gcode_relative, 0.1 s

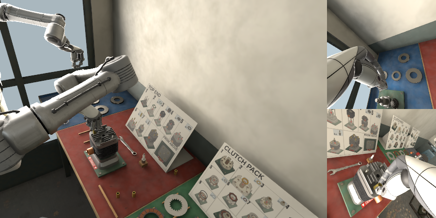R 428 45 1044, 0 0 -100, 54 -84 0, 0, tips 17 39 134, 17 63 135, 7 47 73, -11 44 65. L 504 439 1169, 0 0 -100, -87 -50 0, 0, tips 19 -45 122, 20 -58 123, 7 -47 74, -11 -45 65. Base. Camera 155 -748 1757, 53 62 -58, 80 -59 11

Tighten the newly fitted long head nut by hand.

T1 G91 G1 X0.2 Y-0.2 Z-0.5 A-0.2 B0.0 C-10.9 S0.0
T1 M100 (index) 0.5 -1.2 -0.6
T1 M100 (ring) 0.0 0.2 -1.0
